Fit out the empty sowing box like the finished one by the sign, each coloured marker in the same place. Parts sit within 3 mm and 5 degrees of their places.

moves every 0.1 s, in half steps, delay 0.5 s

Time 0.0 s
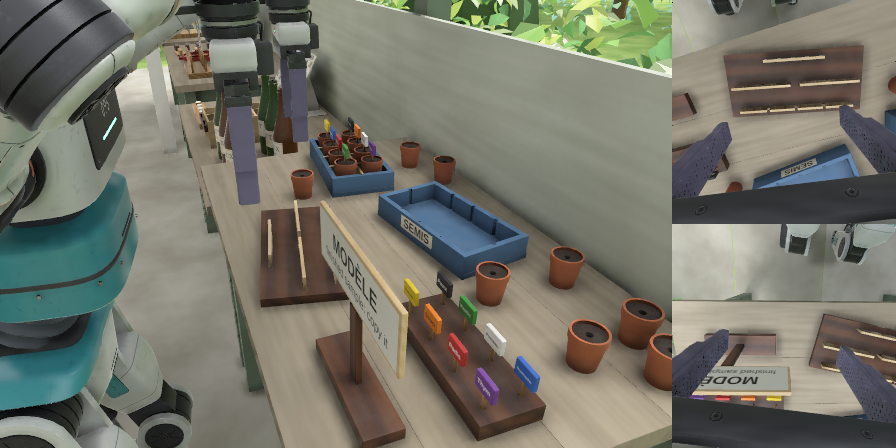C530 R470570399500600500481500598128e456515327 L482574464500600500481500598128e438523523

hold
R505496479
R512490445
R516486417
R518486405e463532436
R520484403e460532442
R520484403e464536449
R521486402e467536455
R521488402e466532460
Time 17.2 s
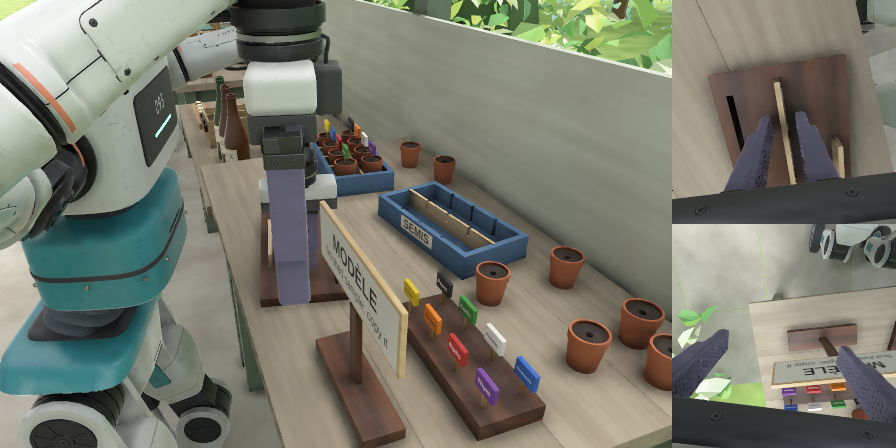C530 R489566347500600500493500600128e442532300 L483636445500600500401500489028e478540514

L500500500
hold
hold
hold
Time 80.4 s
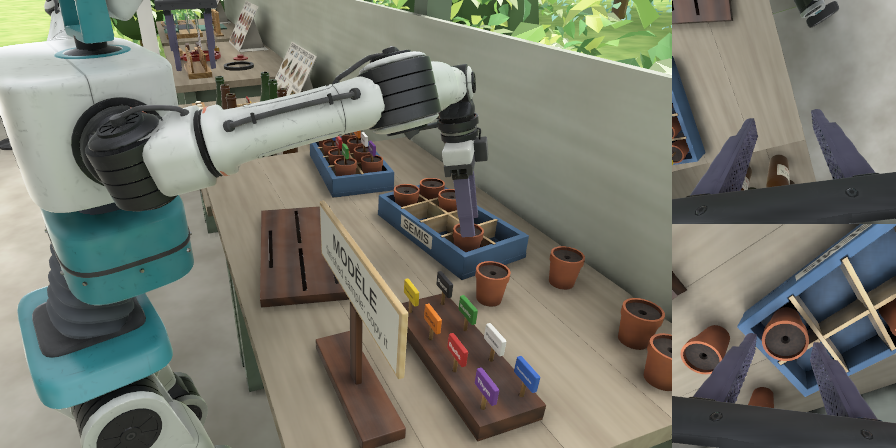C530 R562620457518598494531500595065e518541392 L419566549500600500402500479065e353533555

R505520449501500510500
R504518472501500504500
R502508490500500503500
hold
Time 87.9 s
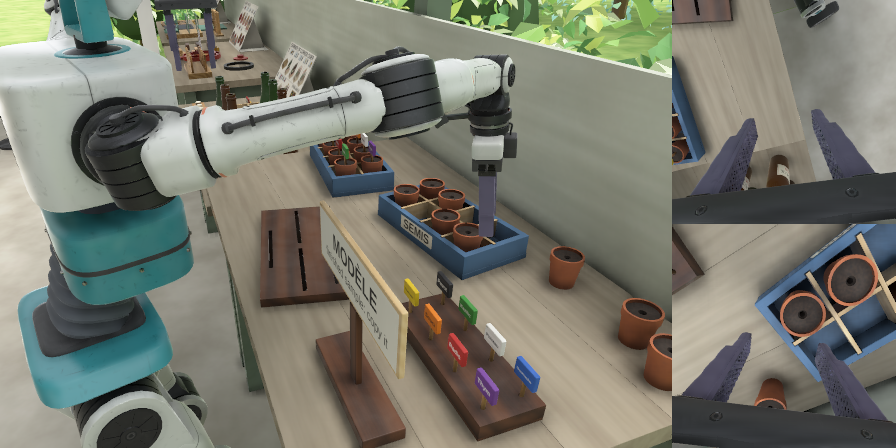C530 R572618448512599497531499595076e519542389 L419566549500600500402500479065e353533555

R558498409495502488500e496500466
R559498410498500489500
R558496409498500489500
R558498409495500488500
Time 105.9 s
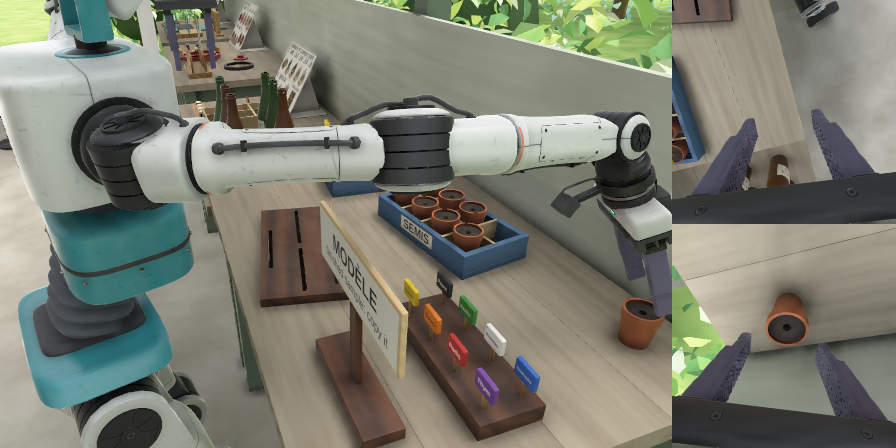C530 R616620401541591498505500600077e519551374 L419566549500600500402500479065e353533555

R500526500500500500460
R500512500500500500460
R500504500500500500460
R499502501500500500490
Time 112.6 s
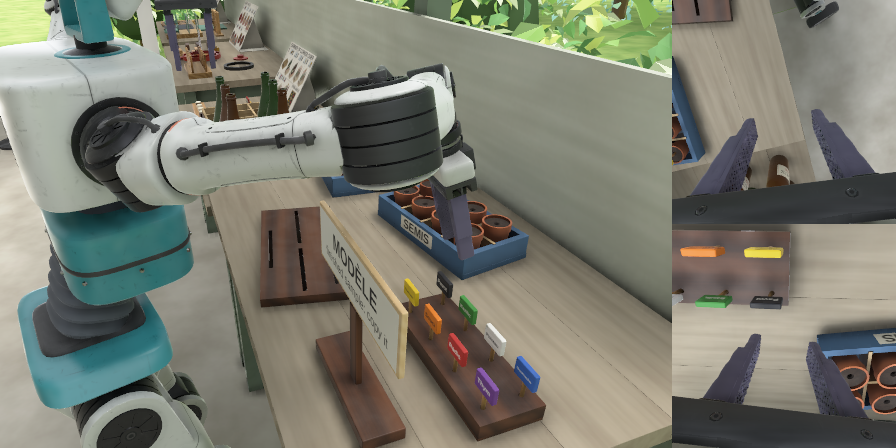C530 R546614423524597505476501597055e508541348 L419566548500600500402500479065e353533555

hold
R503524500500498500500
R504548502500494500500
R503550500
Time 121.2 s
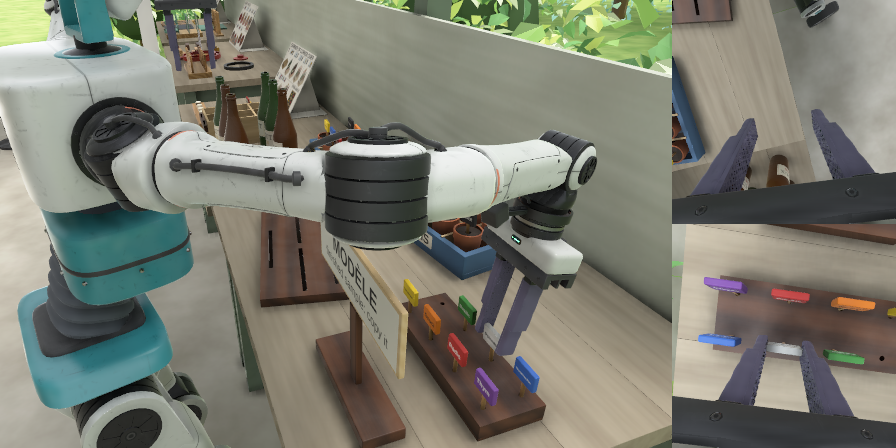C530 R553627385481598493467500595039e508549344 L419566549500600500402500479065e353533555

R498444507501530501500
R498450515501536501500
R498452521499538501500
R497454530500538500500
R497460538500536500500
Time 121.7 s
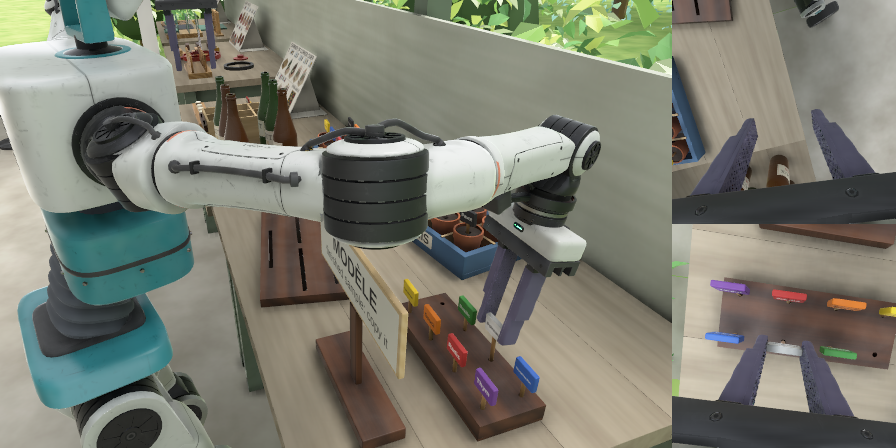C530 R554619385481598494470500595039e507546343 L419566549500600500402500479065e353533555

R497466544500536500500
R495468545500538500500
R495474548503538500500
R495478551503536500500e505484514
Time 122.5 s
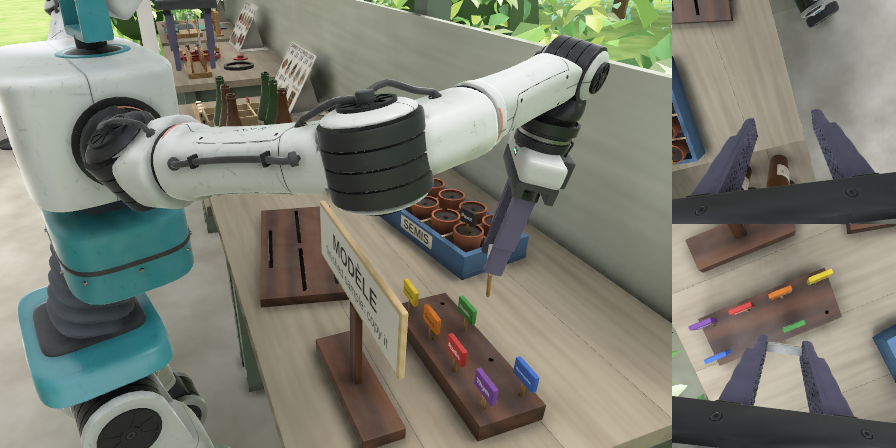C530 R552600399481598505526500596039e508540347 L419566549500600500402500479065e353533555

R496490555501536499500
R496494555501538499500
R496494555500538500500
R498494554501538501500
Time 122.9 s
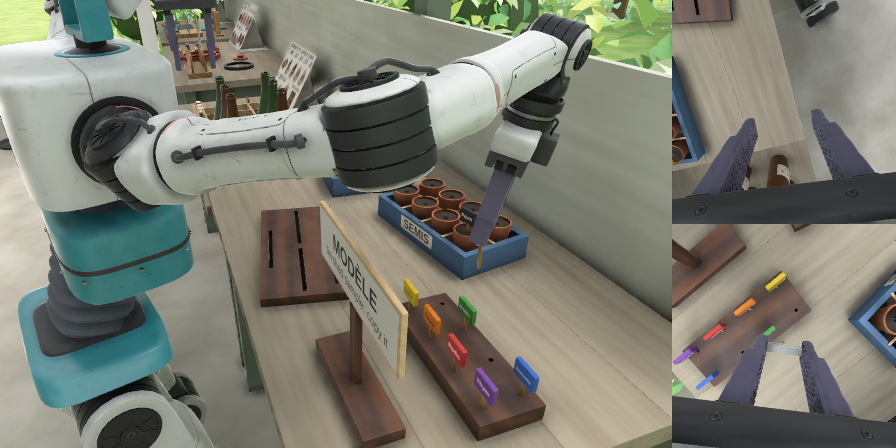C530 R551596410483598511553500585039e509537351 L419566549500600500402500479065e353533555

R498496554503538500500
R496498555501536499500
R496498555501536499500
R498498554503538500500
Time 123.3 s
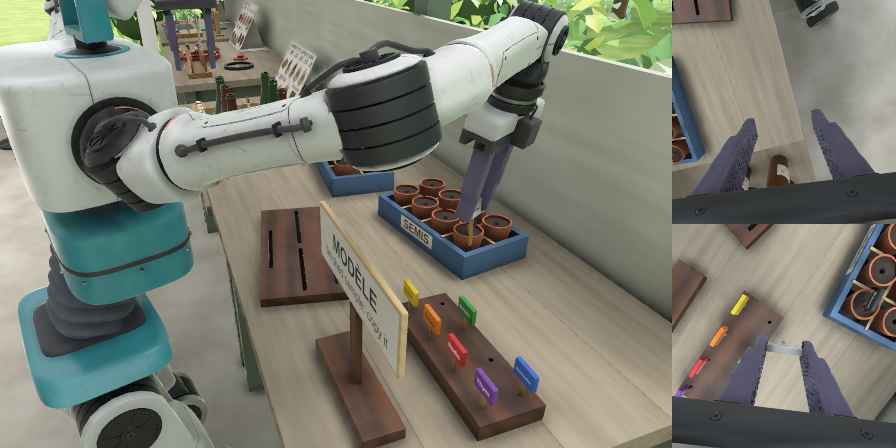C530 R550594423488598516575499566039e510534356 L419566549500600500402500479065e353533555

R498500554503538500500
R496500555501538499500e503480533
R498500554501536499500e500478533
R498500554503536500500
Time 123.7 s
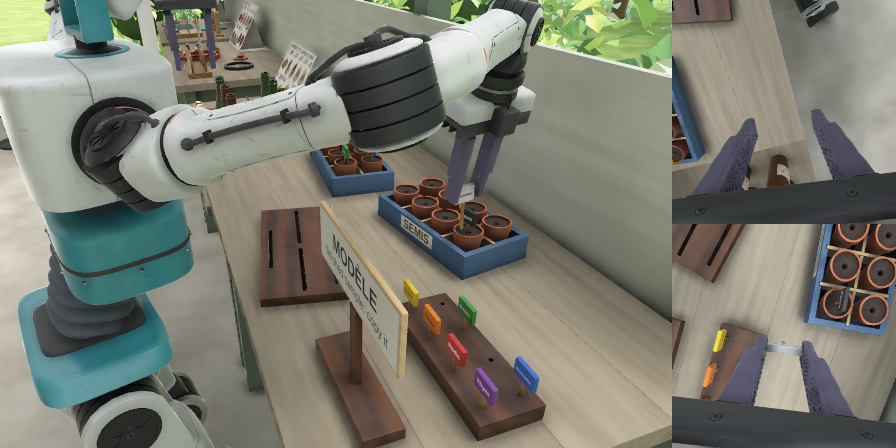C530 R549593435493598519591499542039e512531361 L419566549500600500402500479065e353533555

R498500554501538501500
R496500552500538500500
R496500552501538499500
R498500554501538499500
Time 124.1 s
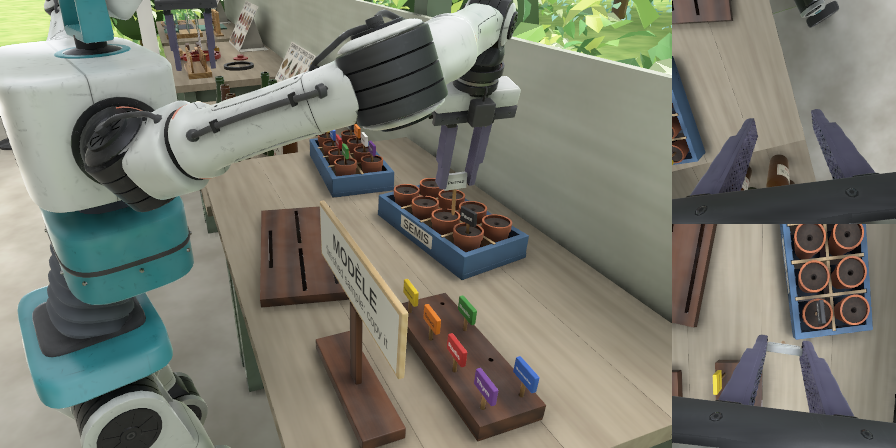C530 R549593447499598521599498514039e512528368 L420566549500600500402500479065e353533555

R498502551503536500500
R498504551503536500500
R498504551501538499500
R496506552501538499500
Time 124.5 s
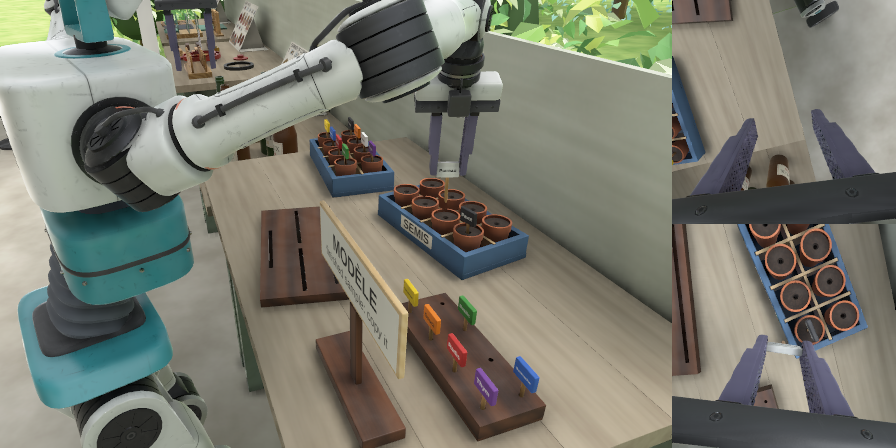C530 R548593459505598521599498485039e513524378 L420566549500600500402500479065e353533555

R496510552501538499500
R498514551501536501500e486492562
R497518549503536500500e486496562
R497522547501538499500e488506558
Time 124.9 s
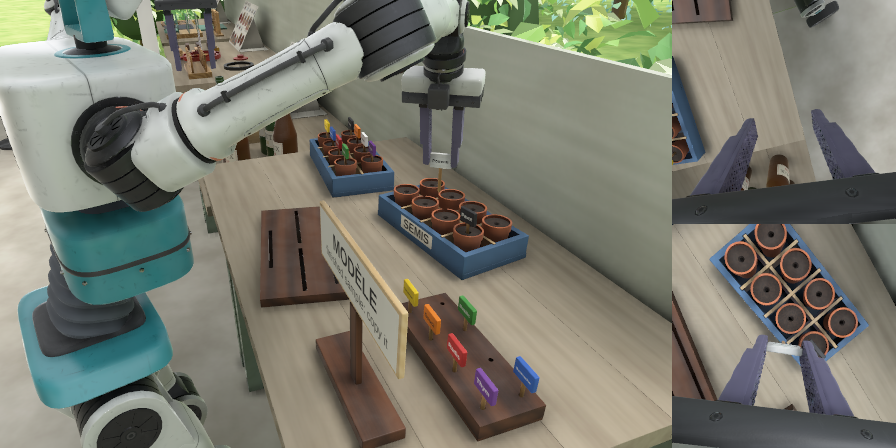C530 R547594471511597520590499457039e512522389 L420566549500600500402500479065e353533555

R498532540501538499500e497522549
R499538531501536499500e500528541
R501536518501530499500
R501528507503522500500
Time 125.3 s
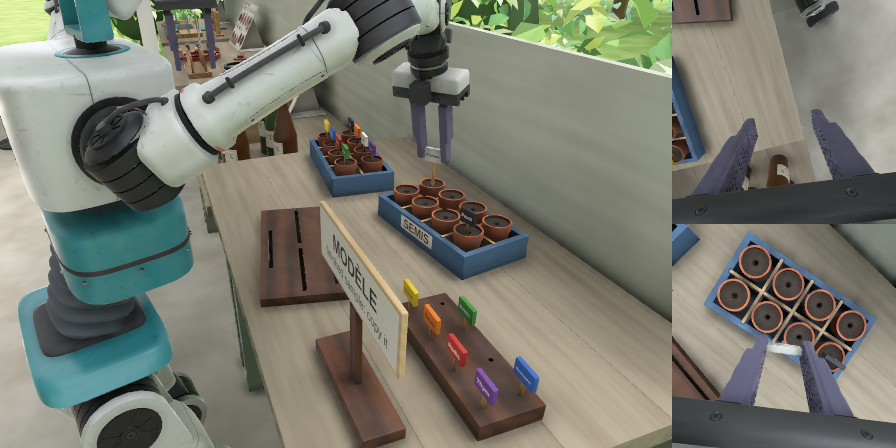C530 R547596482516597517574499433039e509521403 L420566549500600500402500479065e353533555

R499516501
R500504500500502500500
hold
R500500500
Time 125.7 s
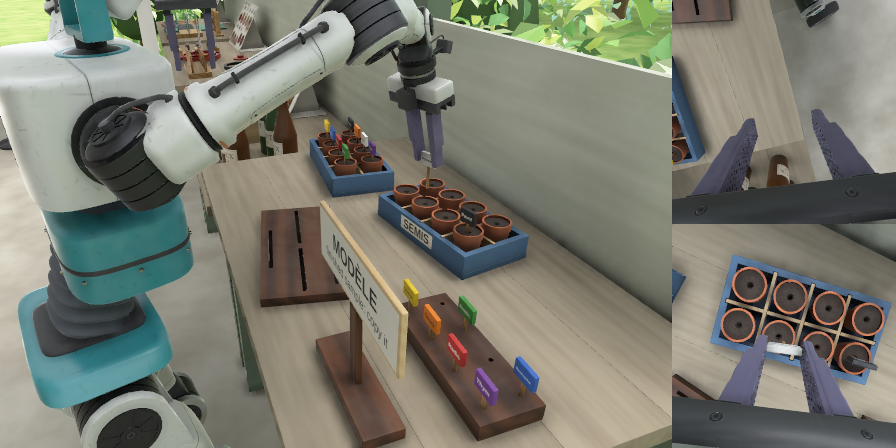C530 R546604490521597512552499415039e508526413 L420566549500600500402500479065e353533555

R500504500
R500516503
R501530504
R501532501
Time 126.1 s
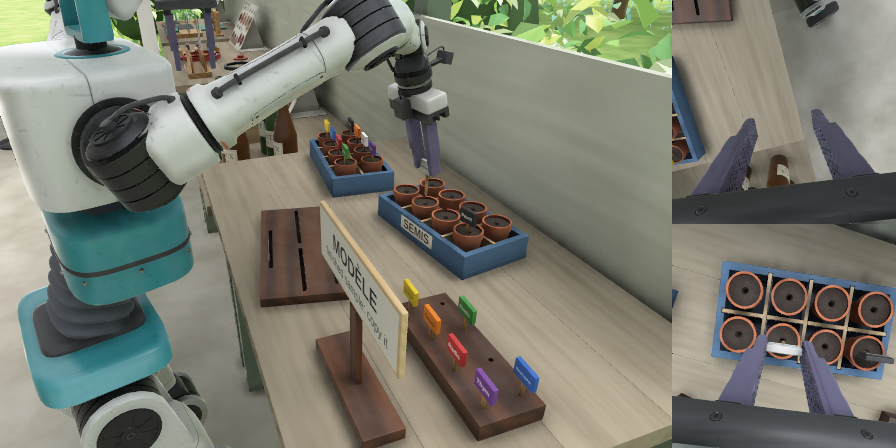C530 R546607491521597511546500411039e508526413 L420566549500600500402500479065e353533555

R500528500
R500526500
R500530500e511526498
R500526500
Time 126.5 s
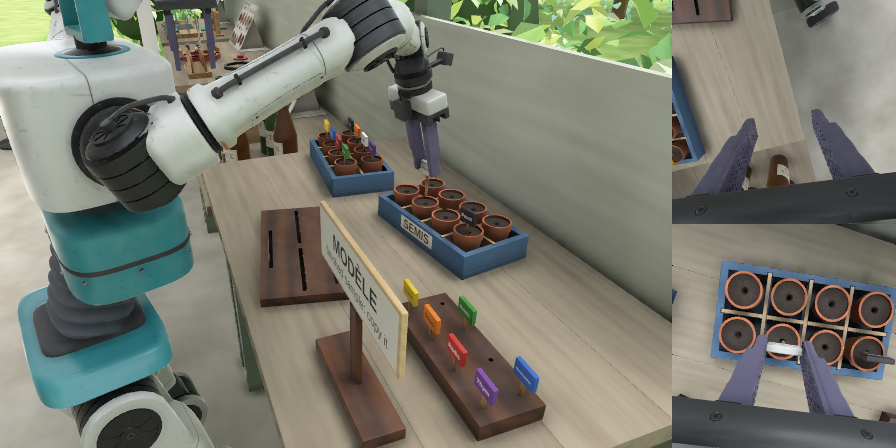C530 R546609491521597511546500411039e509528414 L419566549500600500402500479065e353533555

R500520500
R500510500
hold
hold
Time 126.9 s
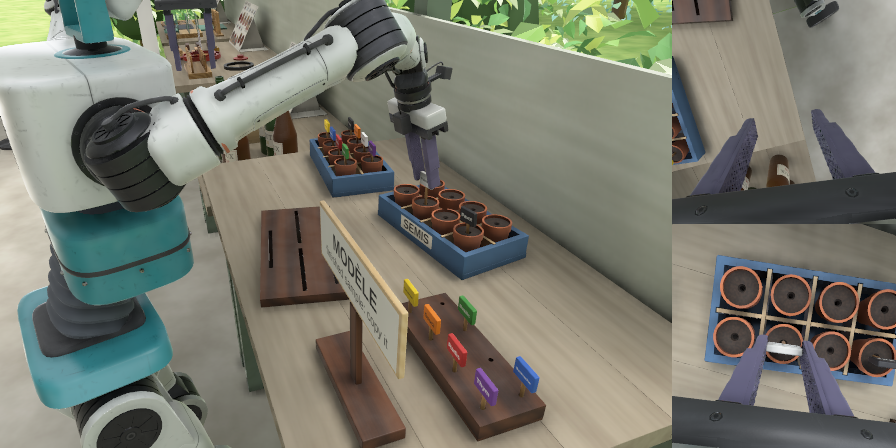C530 R546616491522597511546500411039e510532415 L419566549500600500402500479065e353533555

R500502500500500500511
hold
hold
hold
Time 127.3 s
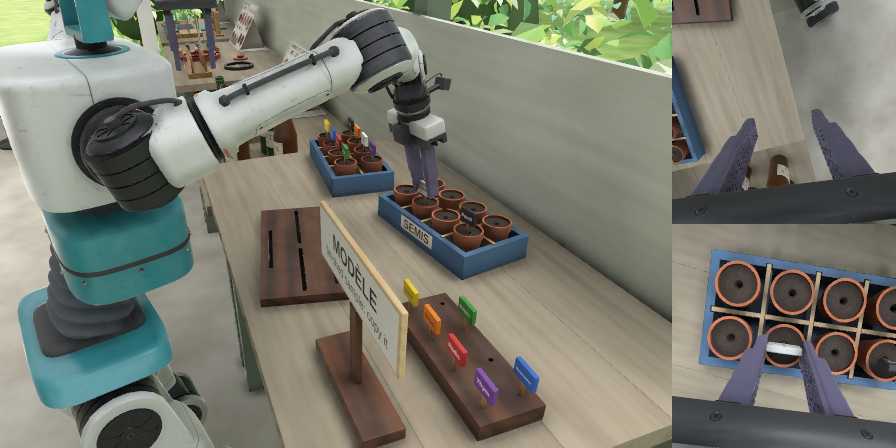C530 R546619491521597511546500411039e511534414 L419566549500600500402500479065e353533555

R500494500
R500468500
R500442494500500503504
R500446459498502507500
R498466421495504513500
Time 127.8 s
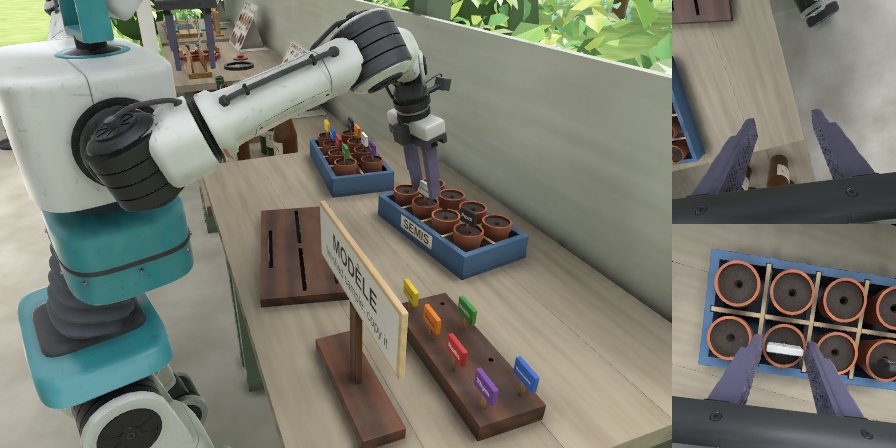C530 R546620491521597511546500411050e511534414 L419566549500600500402500479065e353533555

R499486398495504515500
R499498392495504515500
R498504388494504517500
R498506388494504517500
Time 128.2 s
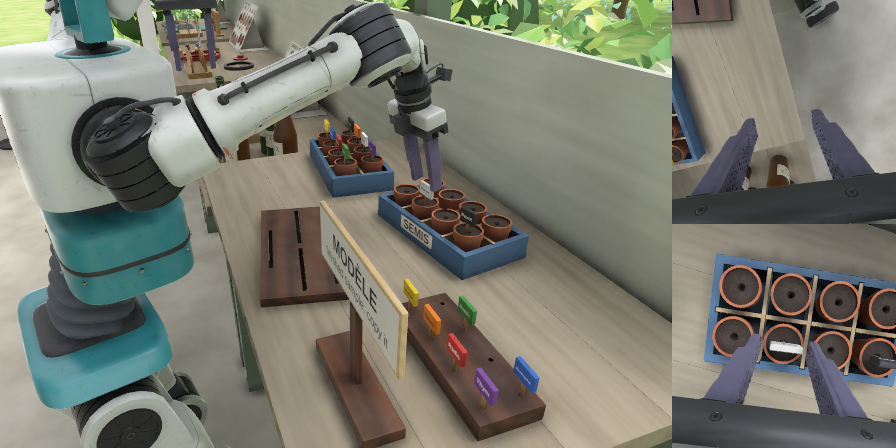C530 R546611490520597511546500411054e511529410 L419566549500600500402500479065e353533555

R498506388492504515500
R498506388492504515500e502520419
R496506389492504515500
R498506388492504515500
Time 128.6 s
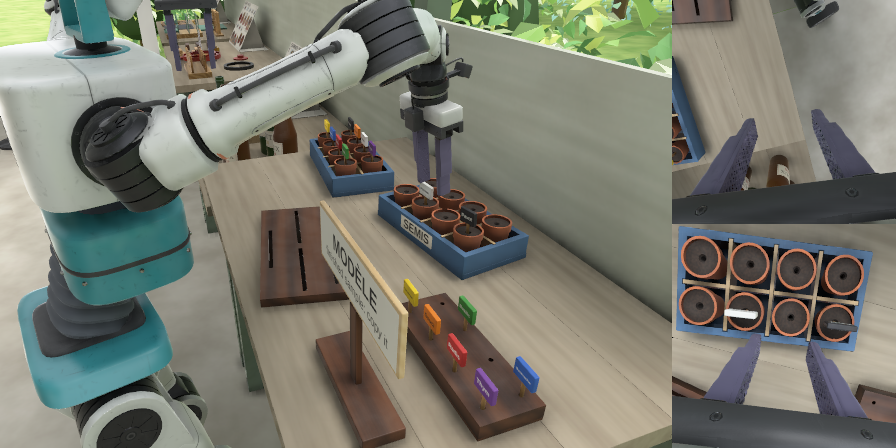C530 R546608467510599507543502410054e514528390 L420566549500600500402500479065e353533555

R499504390492504515500e492530429
R498506388492504518500e490536433
R498506388491504517500
R499504390492502515500
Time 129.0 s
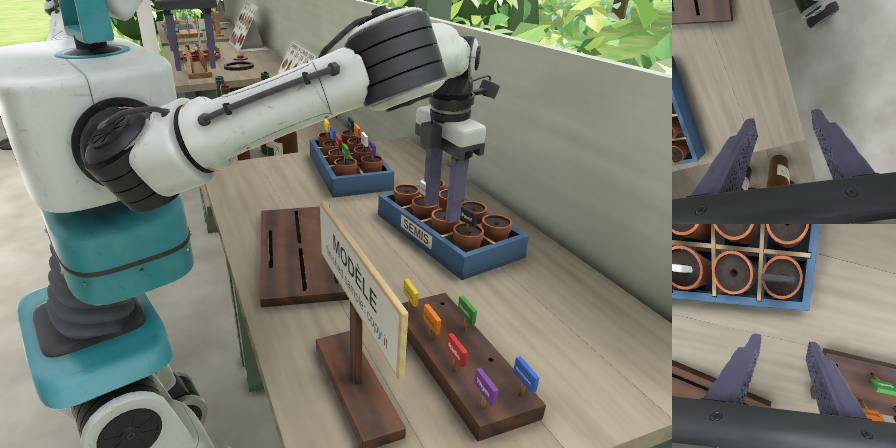C530 R546610442498600503540503408054e514531371 L419566549500600499402500479065e353533555

R499504390492502515500
R499504390492504515500
R499504390491504514500
R499504390491502514500
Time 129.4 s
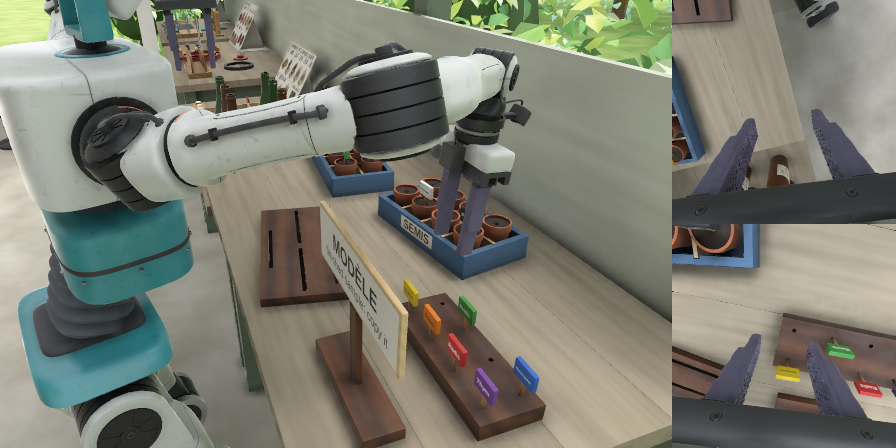C530 R545611417486599498536503407054e512538355 L420566549500600500402500479065e353533555

R497504391492504515500
R497508394491504514500
R498518415492502512500e492506488
R500524441493500510500
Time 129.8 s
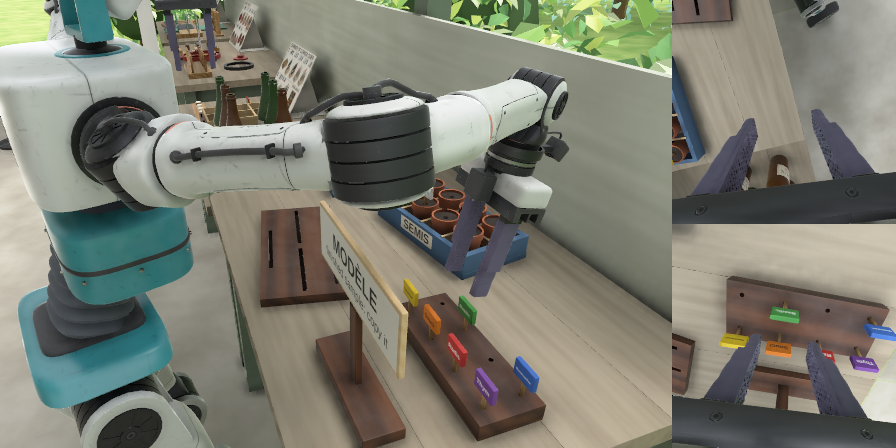C530 R545612392475597494534503406054e507543344 L419566549500600500402500479065e353533555

R501514472496500504500
hold
hold
hold
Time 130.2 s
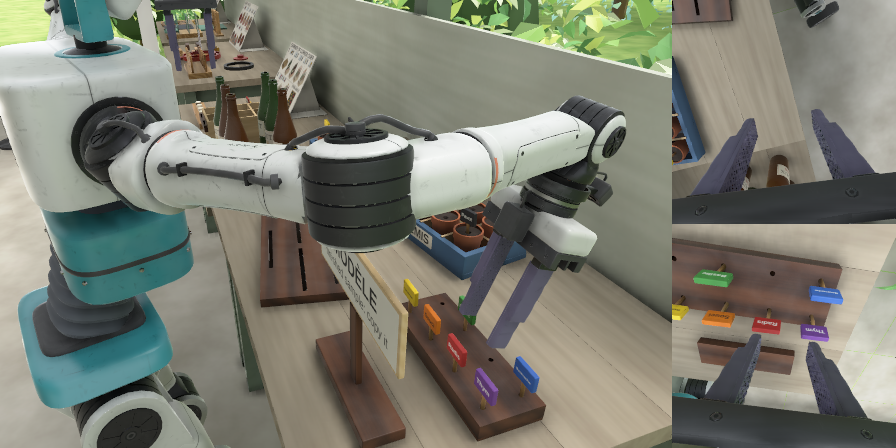C530 R544613369464593490531501405054e503546338 L419566548500600500402500479065e353533555

hold
hold
R504524502
R506548503500498500500
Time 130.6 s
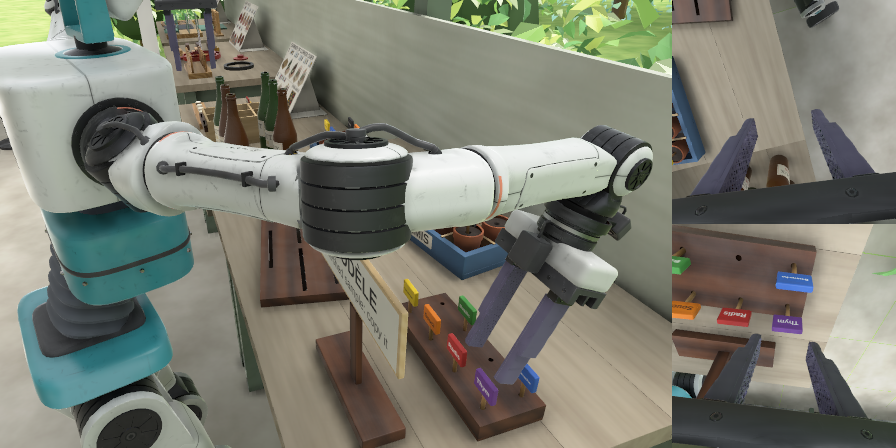C530 R544616363461591488531500405054e503547338 L419566549500600500402500479065e353533555

R501552501e507518505
R500542500500500500460e504518502
R500526500500500500460
R500510500501500499460
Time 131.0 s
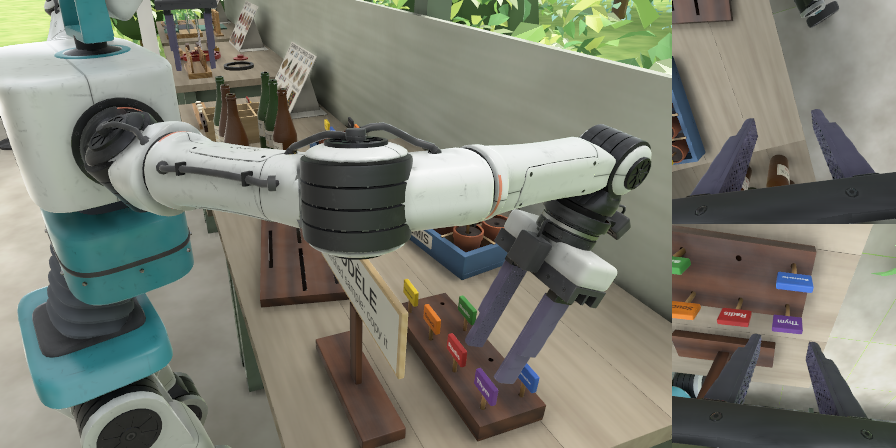C530 R545618363462592488531500405054e504547339 L419566549500600500402500479065e353533555

hold
R500502500500500500461
hold
hold
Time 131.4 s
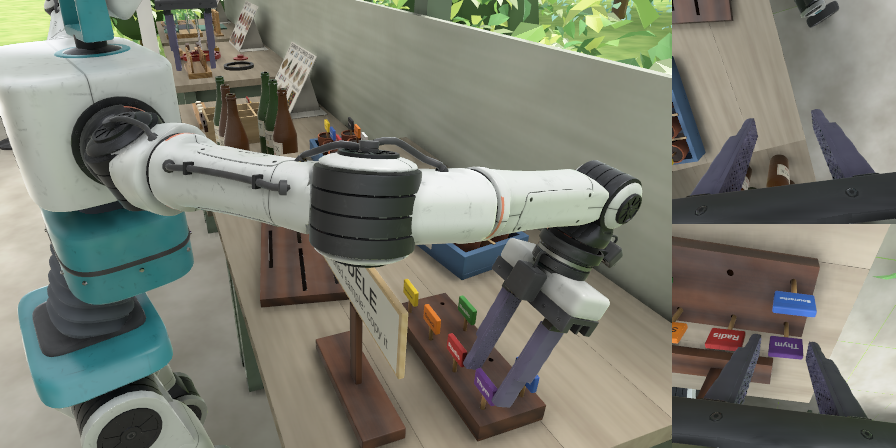C530 R545627364461591487532500405054e505550340 L420566548500600500402500479065e353533555

hold
hold
hold
hold
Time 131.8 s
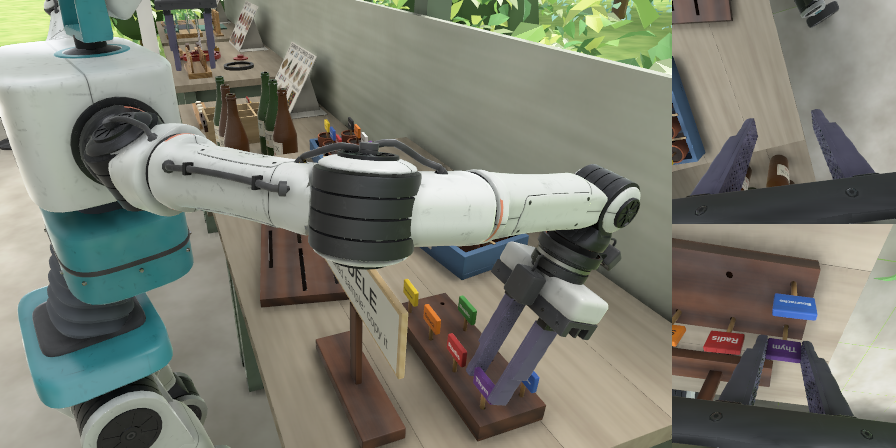C530 R545627364461591487532500405039e505550340 L419566549500600500402500479065e353533555

R500468500
R500436500500498500500
R499430501499484499500
R500438506500470500500
R501442516500464500500
R500446527499462501500
R499452534499462501500
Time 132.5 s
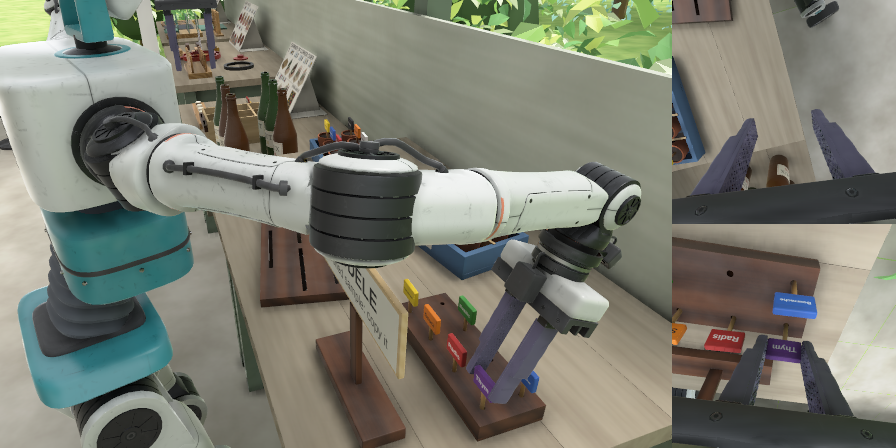C530 R545622364461591487532500405039e504549339 L420566549500600500402500479065e353533555

R498458542500464500500
R498466548500464500500e512472527
R499470552500462500500
R499474555500462500500
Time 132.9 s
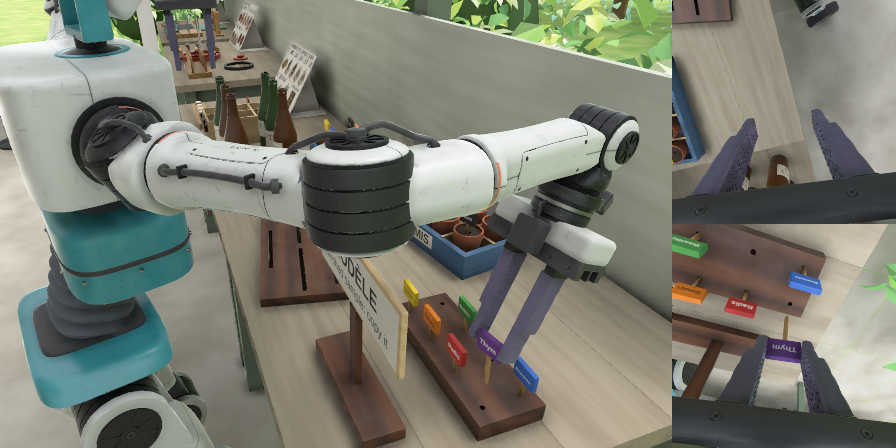C530 R545609366466592479553500415039e505545340 L420566549500600500402500479065e353533555

R498480557500464500500
R499484558500464500500
R499486561503464500500
R499490561503464500500
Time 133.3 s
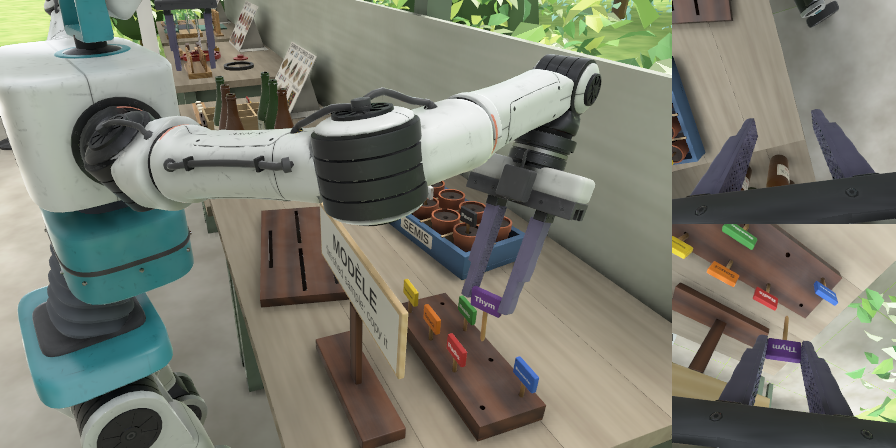C530 R545600376474592469575499434039e508540346 L419566549500600500402500479065e353533555

R498492559500464500500
R499492561499462499500
R500494562500462500500e505472544
R499496564500464500500e501464545
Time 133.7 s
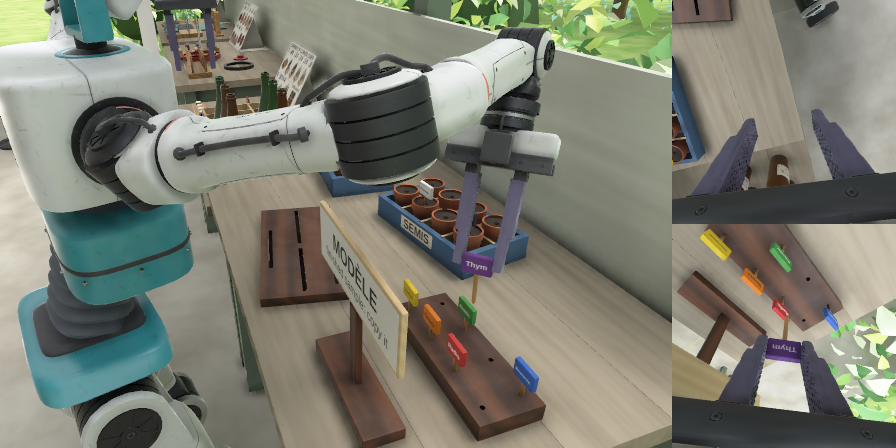C530 R544595389484592463591499458039e511536354 L419566549500600500402500479065e353533555

R499496561501464499500e501474543
R499498561501464499500
R499498564501464499500
R499500564500462500500
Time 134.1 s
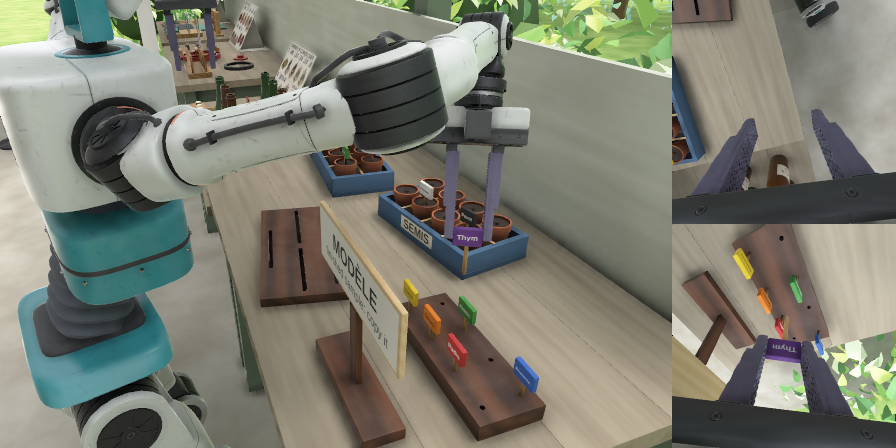C530 R544593402496591460599499486039e513531364 L420566549500600500402500479065e353533555

R499500564500462500500
R500500565500462500500
R500500565501464499500
R499500564500464497500
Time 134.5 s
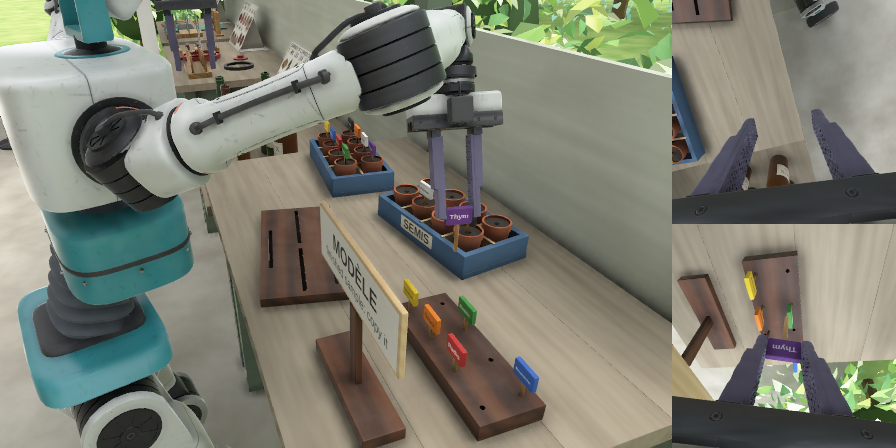C530 R544593416508592460599498515039e513527374 L419566549500600500402500479065e353533555

R497500565499462499500
R499500566500462500500
R499500566501464499500
R497500565501464499500e494492535
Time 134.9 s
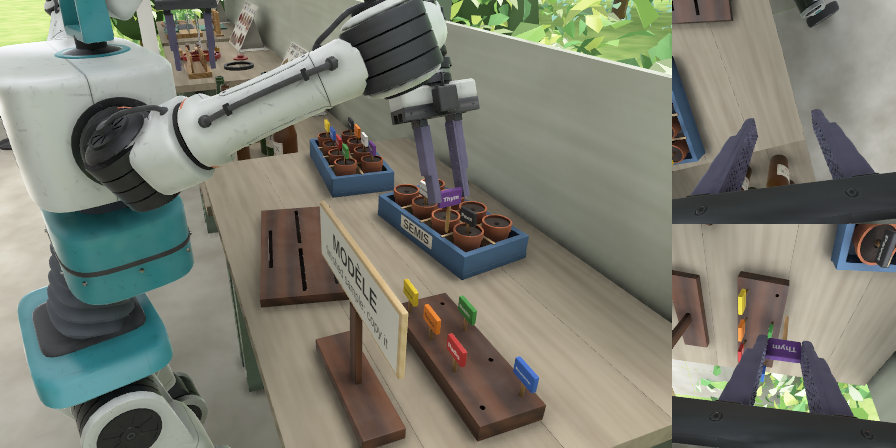C530 R543593431519591464590498543039e514526383 L419566549500600500402500479065e353533555

R497500565499462499500
R497500565499462499500
R497500568501462499500
R497500568501462499500
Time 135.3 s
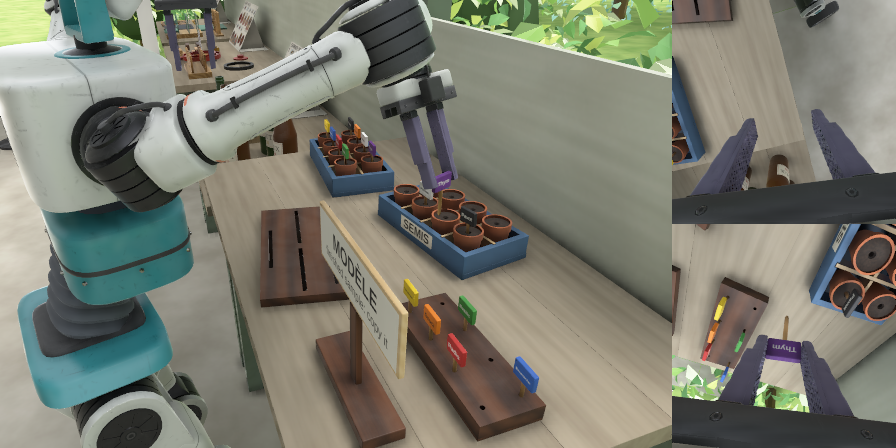C530 R543593446529591471574498567039e513526392 L419566549500600500402500479065e353533555

R497500565500464500500
R496500566499464499500
R497502568500462497500
R496504566500462497500
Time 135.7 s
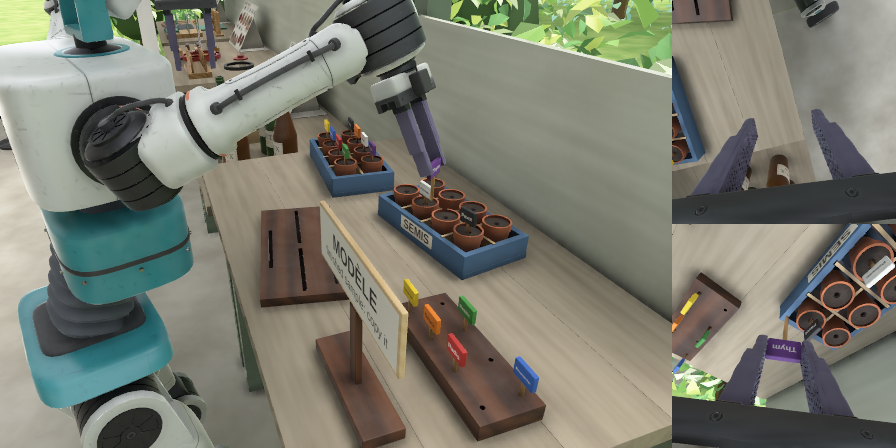C530 R542593461537590480552498586039e512525400 L419566549500600500402500479065e353533555

R496506566500462500500
R494508568500462500500
R494512568500462497500
R494518565500464497500
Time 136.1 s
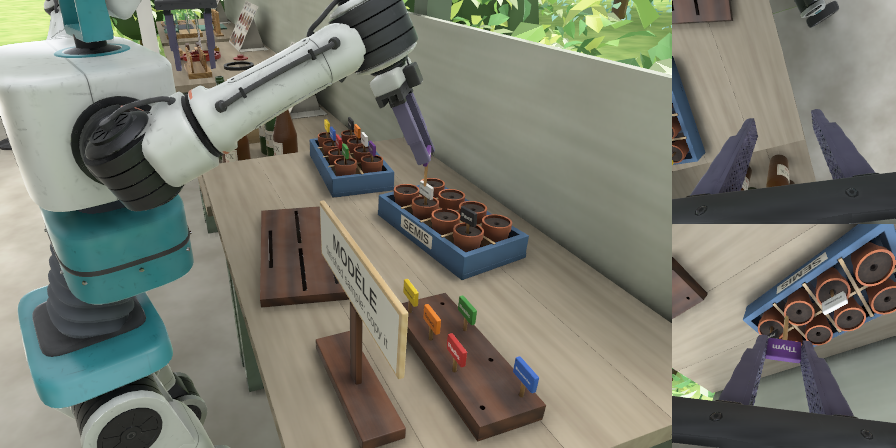C530 R541593476542590491525498597039e510526408 L419566549500600500402500479065e353533555

R493522561500464500500
R495532554500462500500
R497540547500464497500
R496540531500470497500
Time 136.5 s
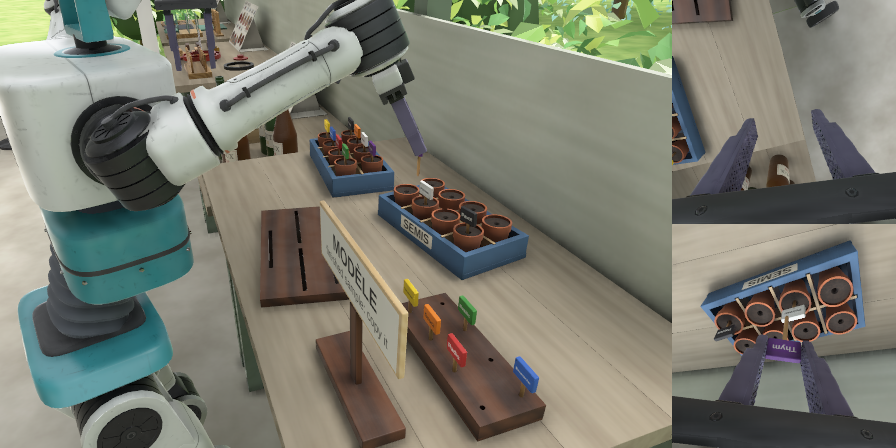C530 R540594491544590503496499600039e509529415 L419566549500600500402500479065e353533555

R498534515500476500500
R498520504
R500506500
R501500499500500500500
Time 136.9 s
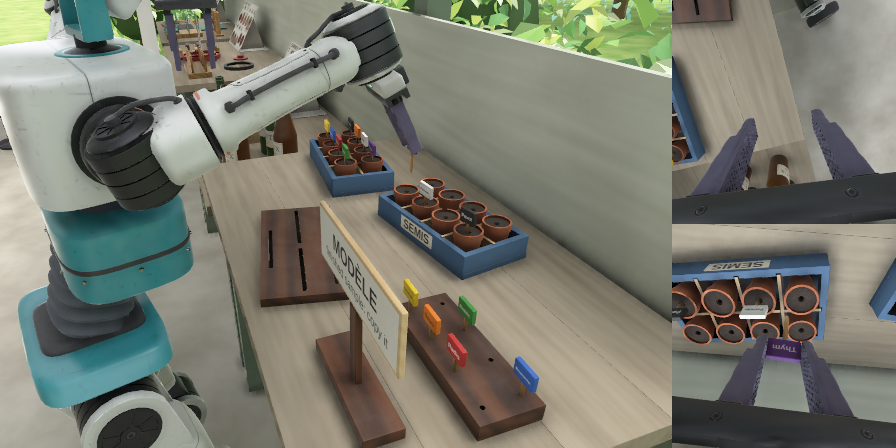C530 R539601503542590514468500595039e509535419 L419566549500600500402500479065e353533555

hold
R500502500
R499518499499500501500
R500534497497498503500
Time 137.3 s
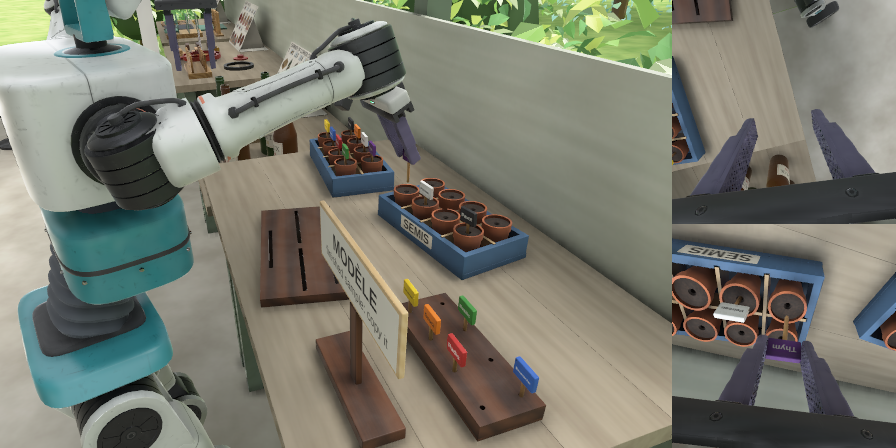C530 R538607507540589520455500589039e510537419 L420566548500600500402500479065e353533555

R501534499
R500528500
R499526501
R500528500
R501526499
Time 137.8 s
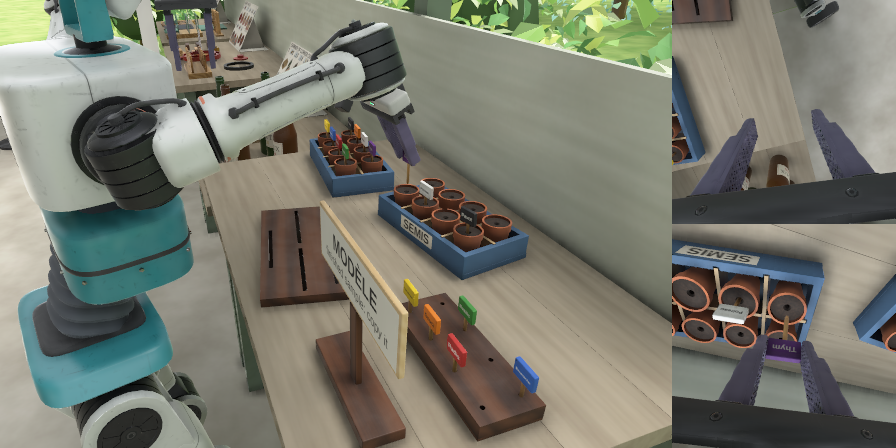C530 R538609506539590520454500589039e511539419 L419566549500600500402500479065e353533555

R500522500
hold
R500504500
hold
